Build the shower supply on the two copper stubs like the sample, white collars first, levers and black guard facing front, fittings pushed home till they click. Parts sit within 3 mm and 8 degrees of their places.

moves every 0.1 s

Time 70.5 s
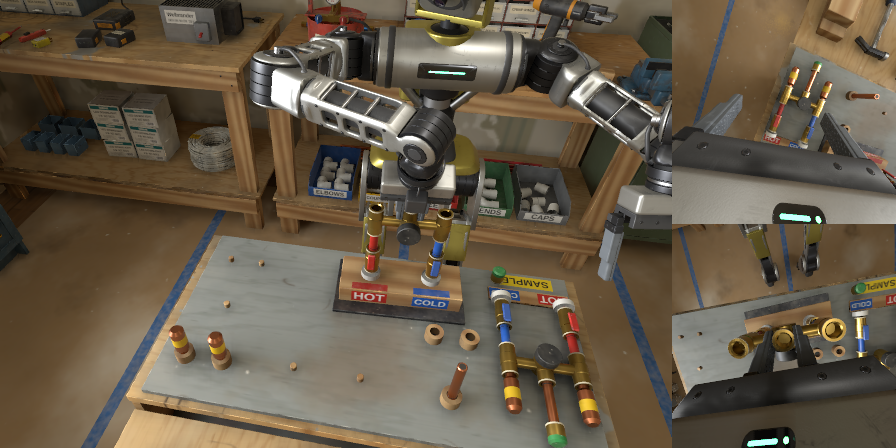C543 R535630397505594535599499488026e477580424 L614622353499593464400500502110e655610417

R500500501
R500497501
hold
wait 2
R500498501501499500520
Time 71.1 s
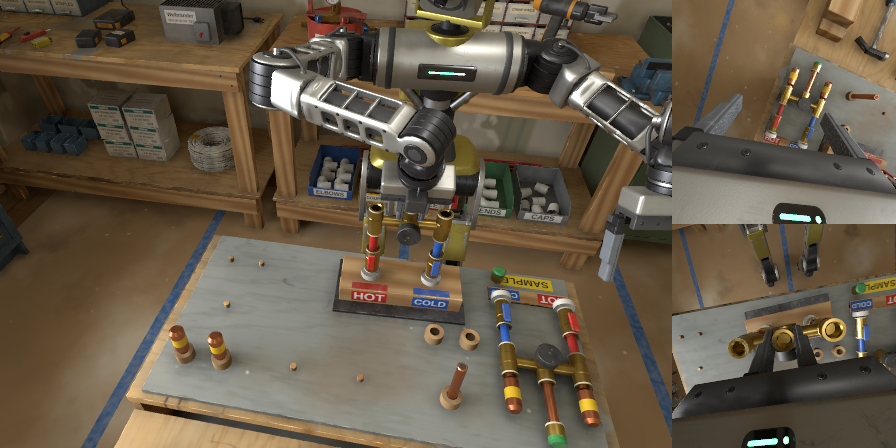C543 R535630397505594535599499488025e477580424 L614622353499593464400500502110e655610417

hold
hold
hold
hold
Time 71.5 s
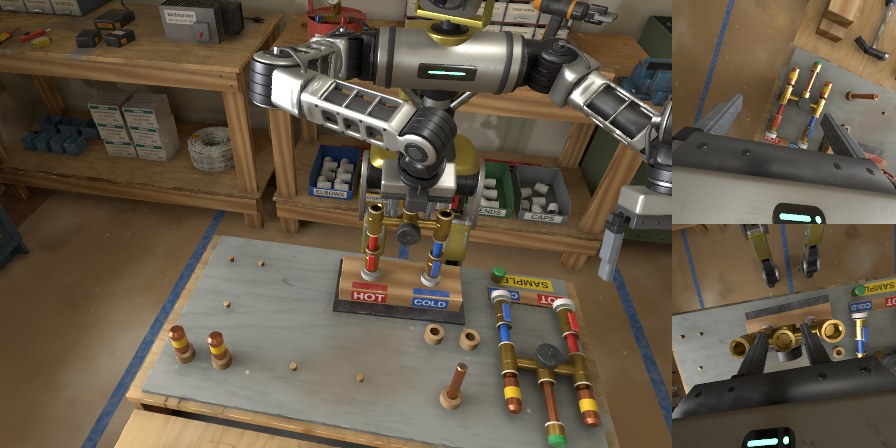C543 R535630397505593536599499489045e477580424 L614622353499593464400500502110e655610417

hold
R500496499
R500489498
R496478494500504500500
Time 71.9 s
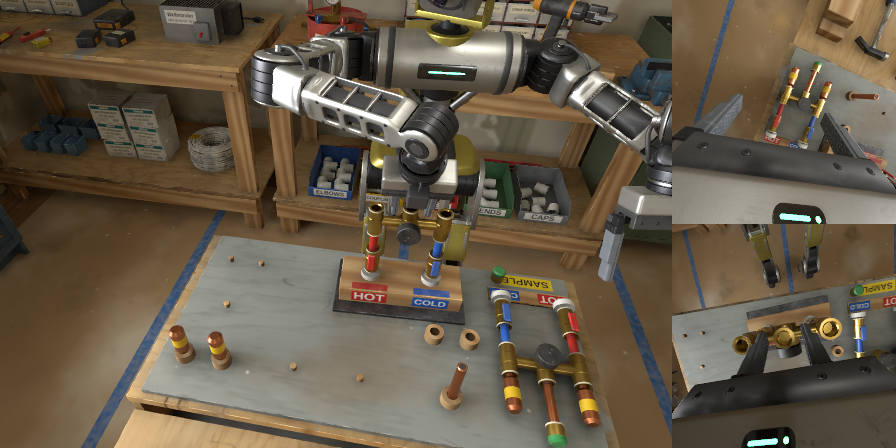C543 R535626397505593536599500488045e478579424 L614622353499593464400500502110e655610417

R489467490500511501500e498482506
R481470487500520500500
R474484486500529500500
R469499486500534500500
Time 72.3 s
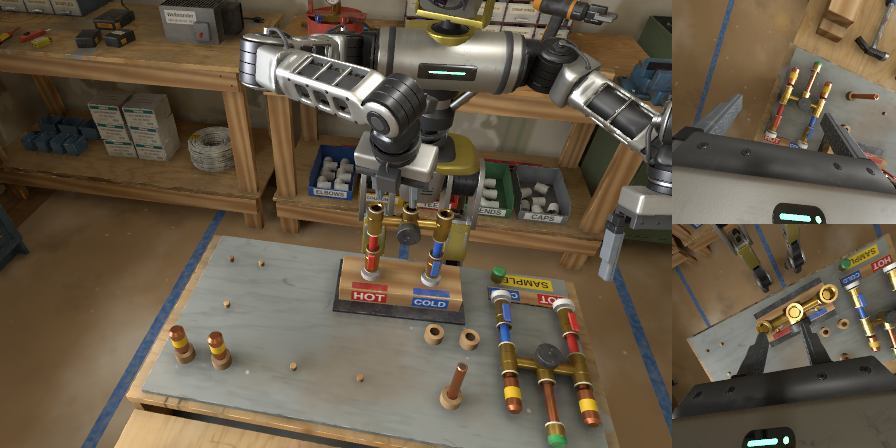C543 R528617392514593533592500461045e473574428 L614622353499593464400500502110e655610417

R468508487500535500500
R468512488500535500500
R468513488500535500500
R468513487500535500500e474504520
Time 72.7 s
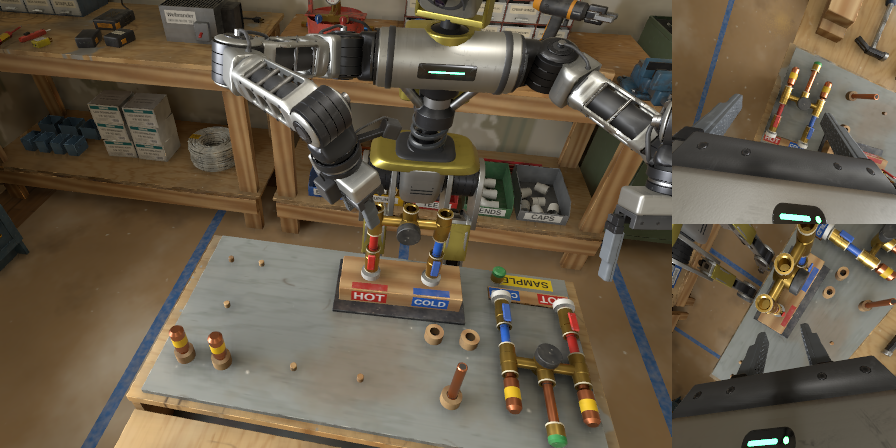C543 R512622385531593519553500415045e460577435 L614622353499593464400500502110e655610417

R468513487500535500500e477503520
R468512487500535500500e479503520
R467513486500535500500
R466512486500535500500
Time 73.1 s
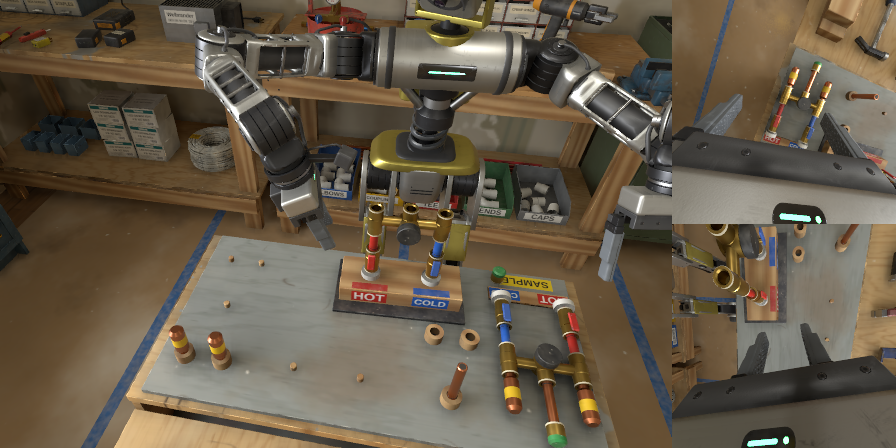C543 R497627379536593501502500400045e450579444 L614622353499593464400500502110e655610417

R465513487500535500500
R466513487500535500500
R466512486499535500500
R465512486500535500500
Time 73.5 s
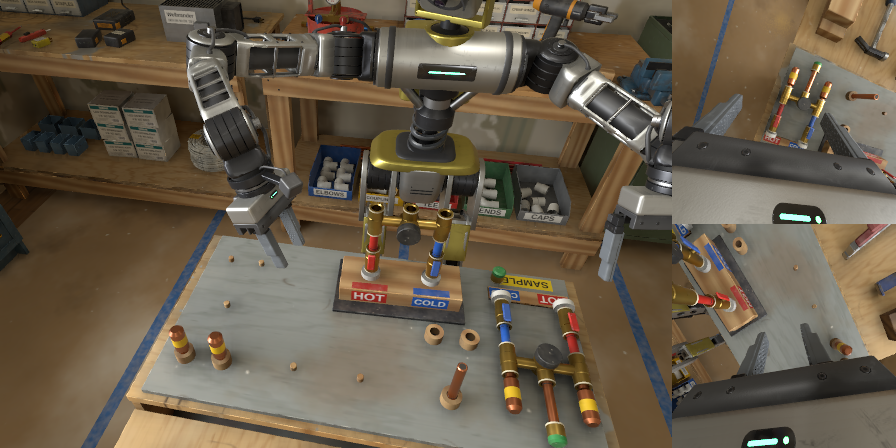C543 R482633373532593482451500413045e444582452 L614622353499593464400500502110e655610417

R464512487500535500500e493500511
R463513487500535500500e494500511
R463513488499535500500e496500506
R463513488500535500500
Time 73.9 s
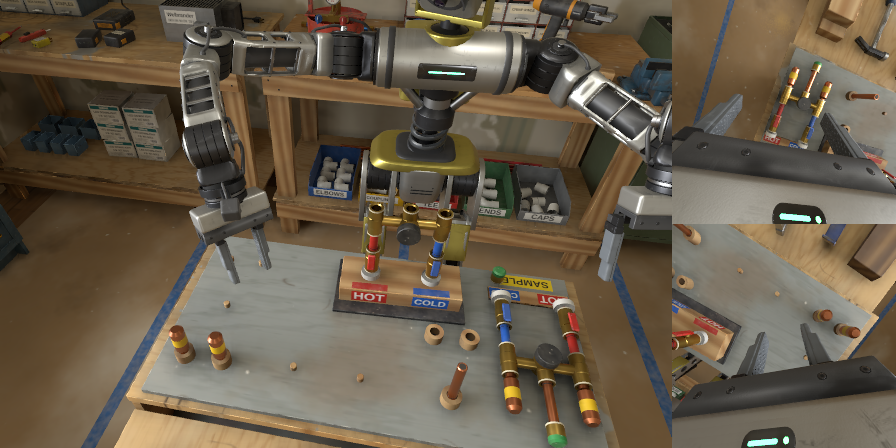C543 R466639368519593468414500450045e441582456 L614622353499593464400500502110e655610417

R463512488500535500500
R463513489500535500500
R463513489499535500500
R463515489500536501500
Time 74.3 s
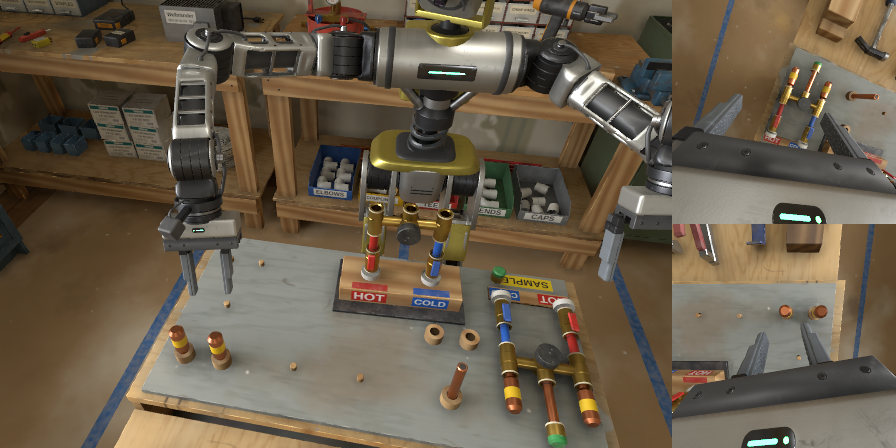C543 R449644363500593463400501501045e442583455 L614622353499593464400500502110e655610417

R463520489500536501500
R465529489500532500500
R470539488499526500500
R478545489500517500500
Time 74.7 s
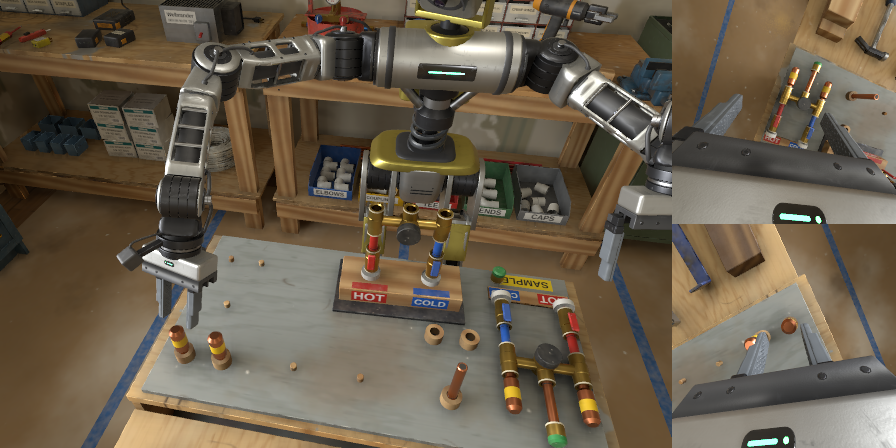C543 R436656358485593466409500541045e446587447 L614622353499593464400500502110e655610417

R488546490500508501500
R495538493
R498526496
R499514497
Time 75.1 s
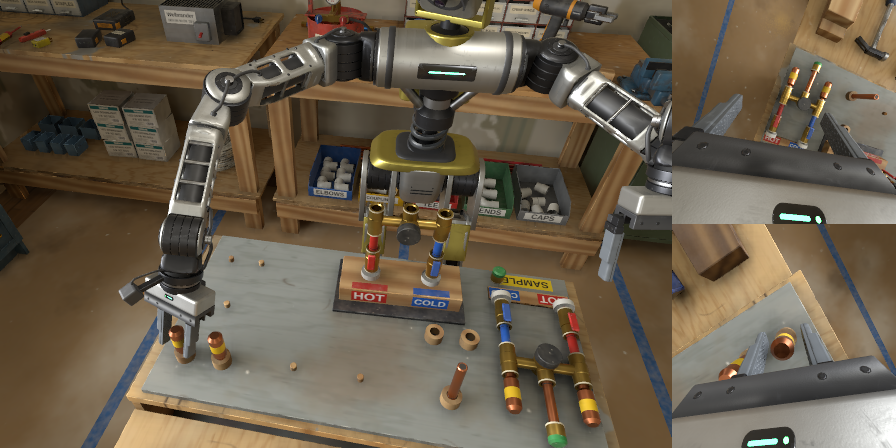C543 R433673355482593467412500547045e451596441 L614622353499593464400500502110e655610417

hold
R501501500
hold
hold
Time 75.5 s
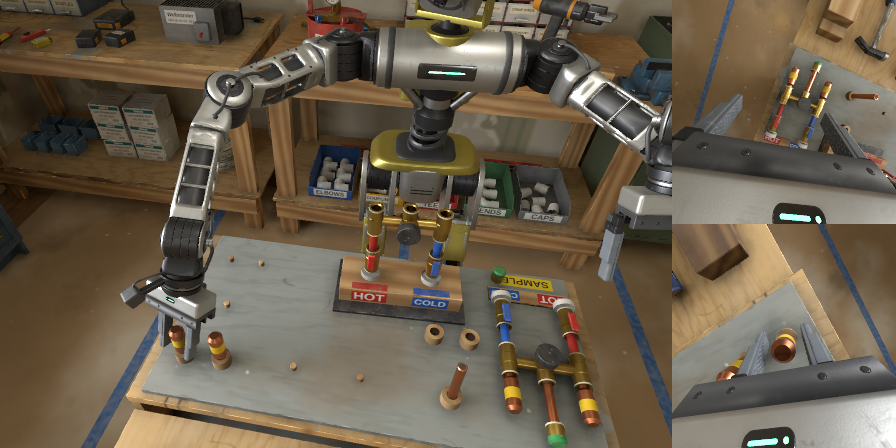C543 R433674355482593467412500547045e451597440 L614622353499593464400500502110e655610417

R499500500500500500460
R499500500500500500460
R500500500500500500469
hold
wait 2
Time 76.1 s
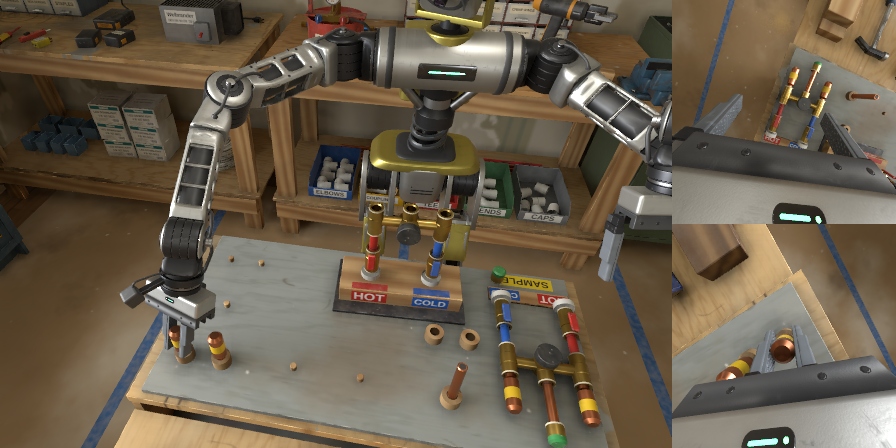C543 R433673355482593467412500547024e451597440 L614622353499593464400500502110e655610417

R500496500
R500489500e499491501 Le500500500
R500479500e498485503
R500469500
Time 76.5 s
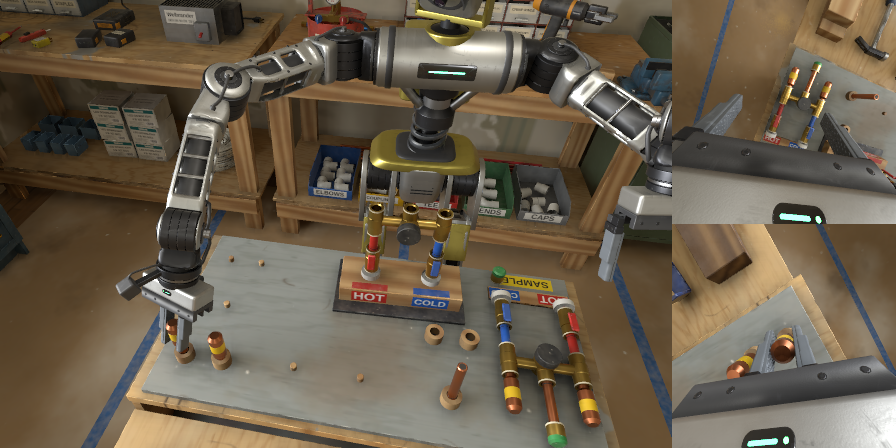C543 R433669355482593467412500547024e451594441 L614622353499593464400500502110e655610417

R504461502500499499500
R511454503500498499500
R522455506500496500500
R533462510501493500500
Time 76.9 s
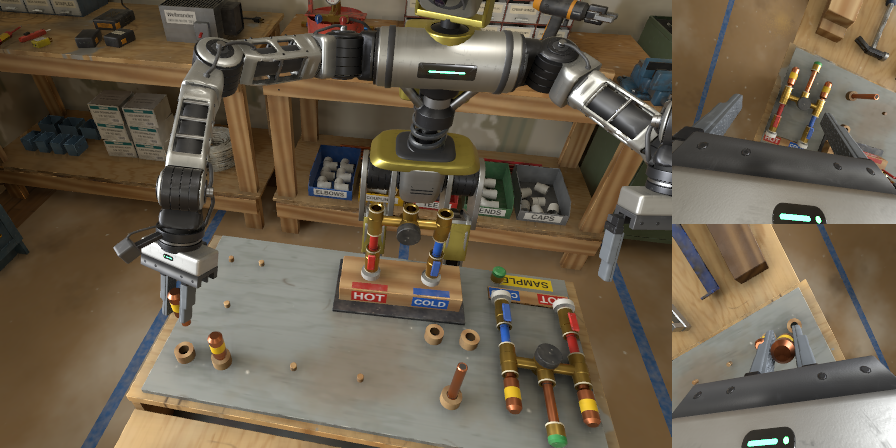C543 R440648357484593466410500543024e448584446 L614622353499593464400500502110e655610417

R541470513501490500500
R547477514500489500500
R549481515500489500500e498486509
R550482514500489500500e501485506
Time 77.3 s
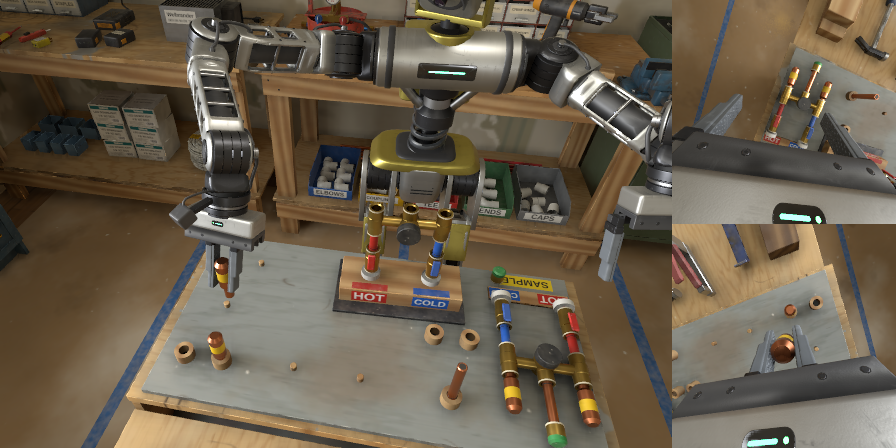C543 R460638363489592464404500527024e445577451 L614622353500593464400500502110e655610417

R550482514501489499500e503486503
R550481515501489499500
R550481515500489500500
R549481515500489500500
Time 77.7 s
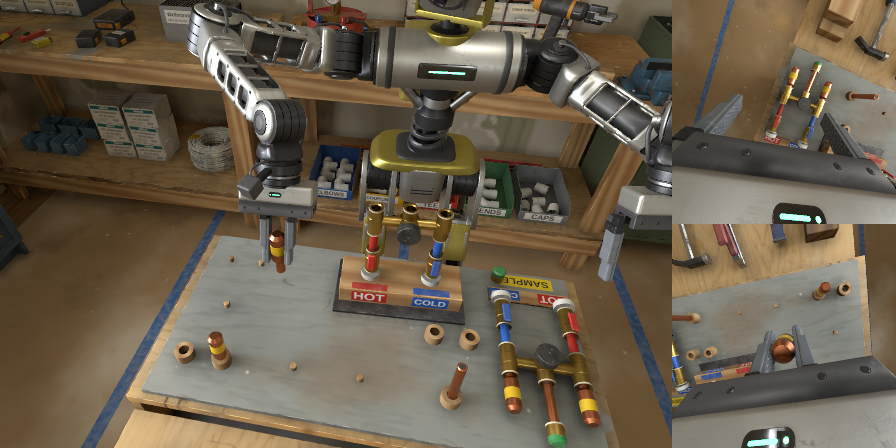C543 R482630370495593462401499511024e447571452 L614622353499593464400500502110e655610417

R549481514500489499500
R549482515500489499500
R549482515500489500500e514484493
R550481515501489500500e517482491
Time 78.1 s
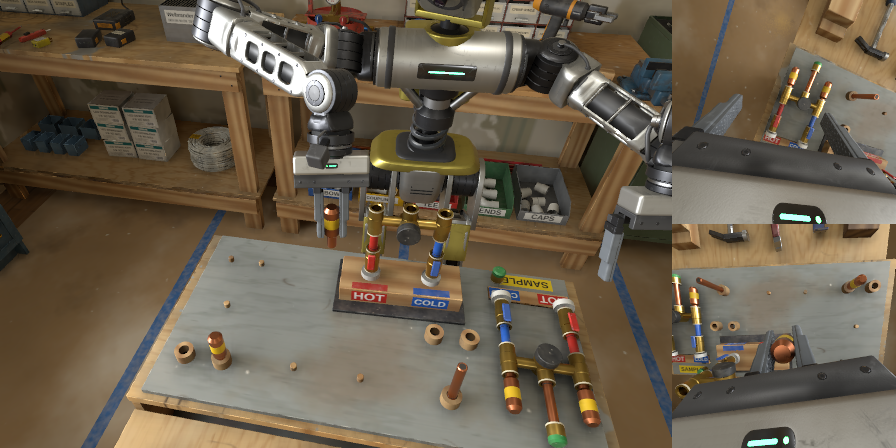C543 R503622376502593462400500494024e452566450 L614622353500593464400500502110e655610417

R550481515501489500500e518484490
R549482515500489500500e519486490
R549482515500489500500e521486490
R549481515500489499500e523486490
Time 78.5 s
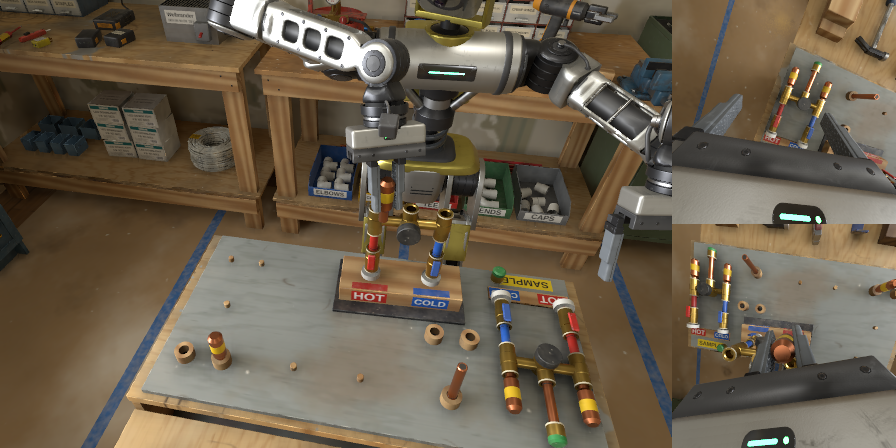C543 R522614382507593463402499480024e461559445 L614622353500593464400500502110e655610417

R549481515500489499500e524486490
R549481515500489500500
R546490514500489500500
R540505512500491500500
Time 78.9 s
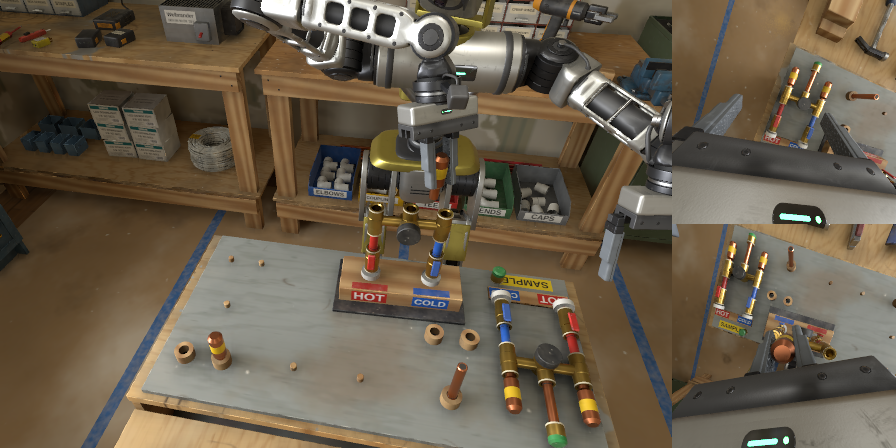C543 R546608390514593465407499462024e472553440 L614622353499593464400500502110e655610417

R528516509500494499500
R513518504500497499500
R503514501
hold
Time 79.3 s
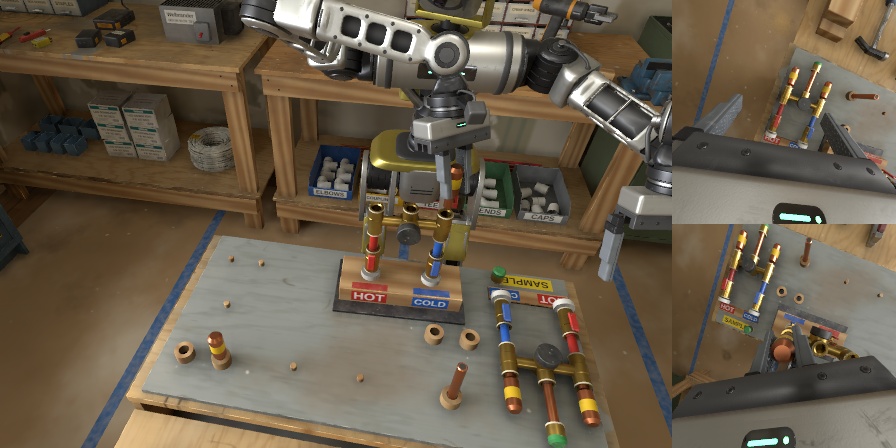C543 R551615391516593466409500459024e476555437 L614622353499593464400500502110e655610417

hold
hold
R499503499
R499508499
R499514500
